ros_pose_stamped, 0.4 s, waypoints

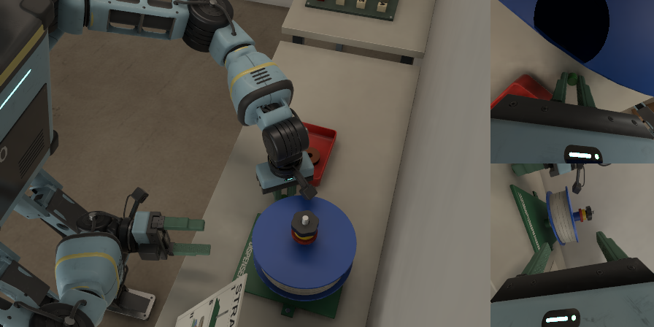R 435 22 113, 97 25 1, -1 0 100, 88. L 545 214 18, -1 0 -100, -81 -59 1, 19. Base. Camera 717 -392 1020, -23 54 -81, 95 32 -5
right_pose: {position: {x: 0.4351, y: 0.0224, z: 0.1127}, orientation: {x: 0.429, y: 0.559, z: 0.561, w: 0.435}}
right_gripper: {position: 0.0879}
left_pose: {position: {x: 0.5450, y: 0.2139, z: 0.0175}, orientation: {x: 0.891, y: -0.454, z: -0.002, w: 0.002}}
left_gripper: {position: 0.0188}
base: {forward: 0.0000, left: 0.0000, turn_left: 0.000}

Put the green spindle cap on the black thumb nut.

right_pose: {position: {x: 0.4354, y: 0.0224, z: 0.1125}, orientation: {x: 0.429, y: 0.559, z: 0.561, w: 0.435}}
left_pose: {position: {x: 0.5565, y: 0.1960, z: 0.1678}, orientation: {x: 0.918, y: -0.397, z: -0.001, w: 0.004}}
left_gripper: {position: 0.0004}
base: {forward: 0.0001, left: 0.0002, turn_left: 0.000}
